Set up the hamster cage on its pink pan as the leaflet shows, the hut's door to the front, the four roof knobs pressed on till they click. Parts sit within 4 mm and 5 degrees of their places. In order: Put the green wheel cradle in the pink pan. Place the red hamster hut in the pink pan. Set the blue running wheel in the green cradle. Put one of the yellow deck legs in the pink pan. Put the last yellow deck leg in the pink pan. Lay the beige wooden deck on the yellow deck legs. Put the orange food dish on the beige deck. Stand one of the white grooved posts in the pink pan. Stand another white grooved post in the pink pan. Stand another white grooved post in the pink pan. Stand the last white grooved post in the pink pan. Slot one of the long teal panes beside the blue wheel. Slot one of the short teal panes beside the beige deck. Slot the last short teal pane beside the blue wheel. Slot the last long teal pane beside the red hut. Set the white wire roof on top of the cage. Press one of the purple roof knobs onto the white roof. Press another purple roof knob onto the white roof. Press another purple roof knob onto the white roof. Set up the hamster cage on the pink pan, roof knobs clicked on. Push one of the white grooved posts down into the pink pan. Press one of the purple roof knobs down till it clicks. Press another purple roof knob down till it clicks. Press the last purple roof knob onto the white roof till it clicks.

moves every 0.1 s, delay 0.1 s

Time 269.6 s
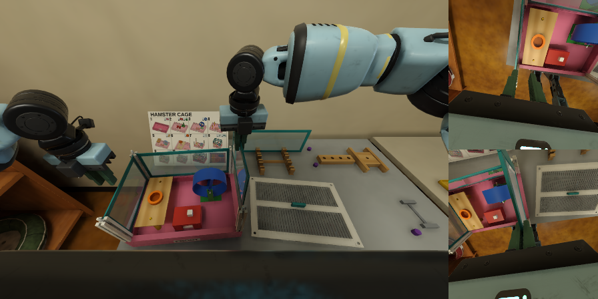C545 R510581333500600500600500508004e581516305 L416590311501600502600499501024e358541259 E500545

R500531500
R501536499
R500534500
R500534500e497515505
R500534499e496514505
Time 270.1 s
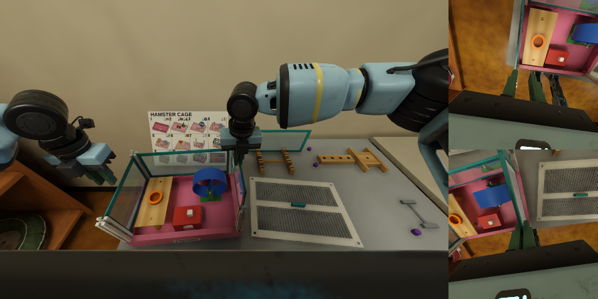C545 R510599333500600500600500508004e580525308 L416590312501600502600499501024e358541260 E500545

R500534500
R500533500
R500526500
R500518500
R500512500
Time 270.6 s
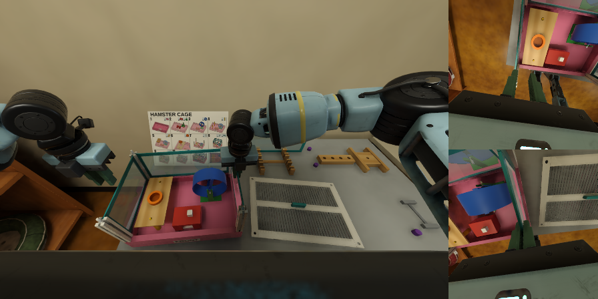C545 R510615333500600500600500508004e579534310 L416589311501600502600499501024e358541259 E500545

R500509500
hold
R500501500
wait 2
R500501500500500500520
hold
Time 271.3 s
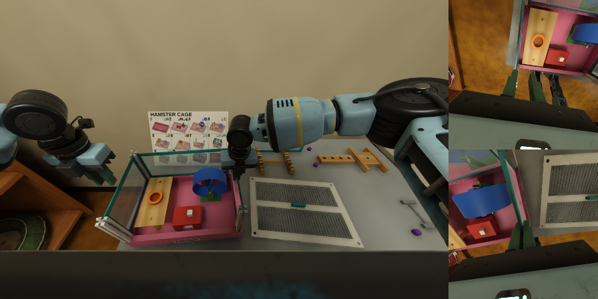C545 R510617333500600501600500508004e578535310 L416589311501600502600499501024e358541259 E500545

hold
hold
hold
hold
R500495500
R500487500
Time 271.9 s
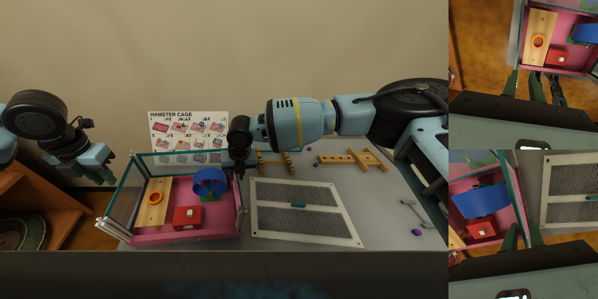C545 R510617333500600501600500508024e578535310 L416589311501600502600499501024e358541259 E500545

R500477500e502484497
R500467500
R500464500
R500471499
R500482500
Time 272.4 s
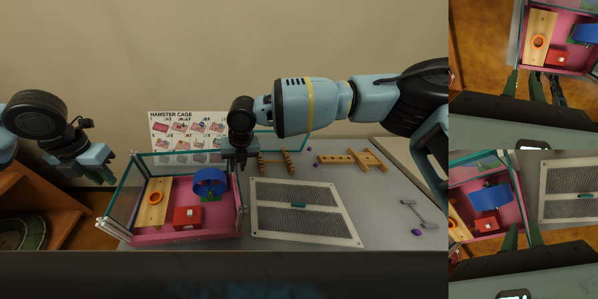C545 R510601333500600501600500508024e580526308 L416589311501600502600499501024e358541259 E500545

hold
R500499500
hold
hold
B504500500
B514501500
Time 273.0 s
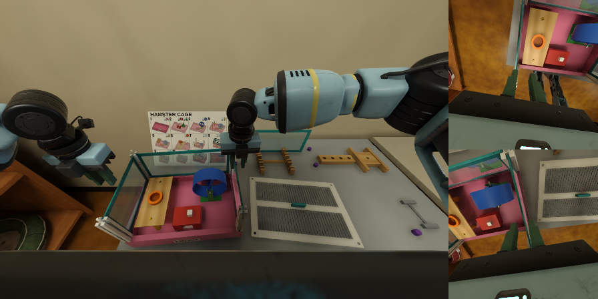C545 R510599333500600501600500508024e580525309 L416589311501600502600499501024e358541260 E500545

B529501500
B543502500
B552503500
B557504500
B556503500
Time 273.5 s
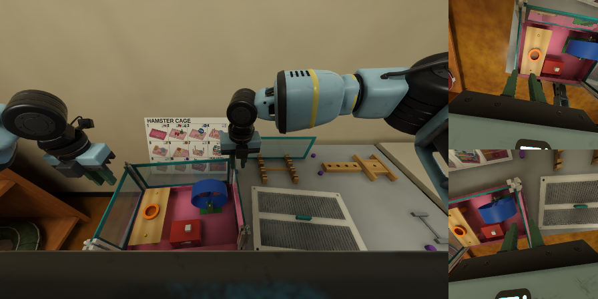C545 R510599333500600500600500508024e580525311 L416589311501600502600499501024e358541262 E500545

B551503500
B541503500
B529502500
B514501500
hold
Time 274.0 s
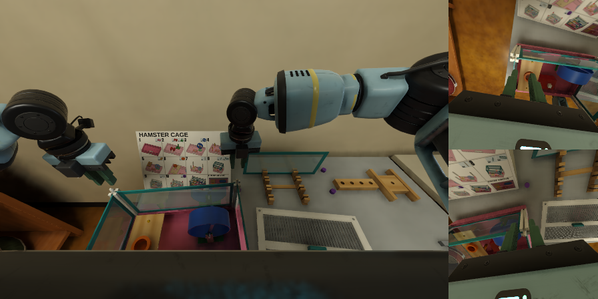C545 R510599332500600500600500508024e580525307 L416590311501600502600499501024e358541258 E500545

hold
hold
hold
hold
hold
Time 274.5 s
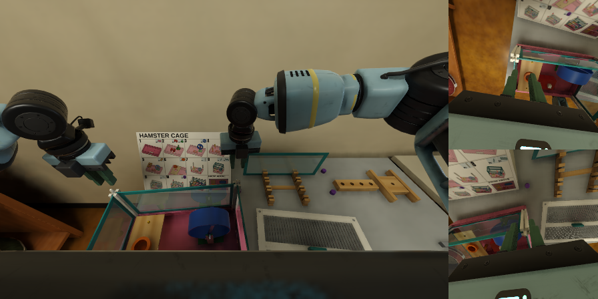C545 R510599333500600500600500508024e580526308 L416589311501600502600499501024e358541259 E500545

hold
hold
hold
R506502504500496500504
R512503508500492500500
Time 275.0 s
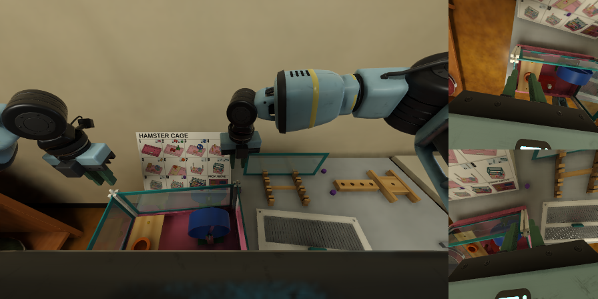C545 R510599333500600501600500509024e581526308 L416589311501600502600499501024e358541259 E500545

R520504512500488500500
R526506516500484500500
R529507519500482500500
R529507520500481500500
R529507519500481500500e516506495
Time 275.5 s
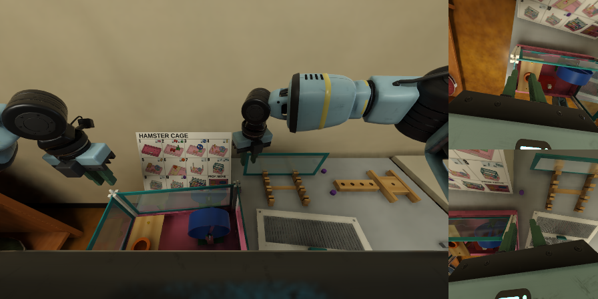C545 R523602341500600500593500536028e590531306 L416589311501600502600499501024e358541259 E500545

R529506519500481500500e515505495
R529506519500481500500e514506495
R529507519500481500500e513508495
R530507519500481500500e512508496
R530507519500481500500e510508496
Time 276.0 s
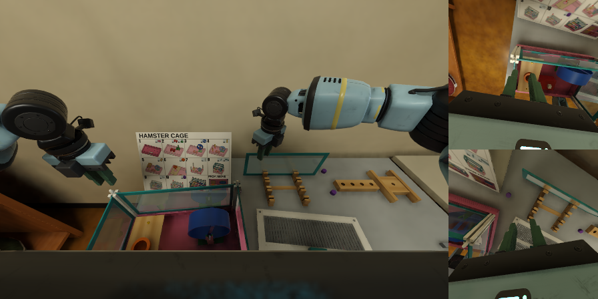C545 R539606352500600500574500567028e598534304 L416589311501600502600499501024e358541259 E500545

R529508519500481500500e508508497
R529505520501481500500e507506497
R529508519500481500500e505508498
R529507519500481500500
R529506519500481500500
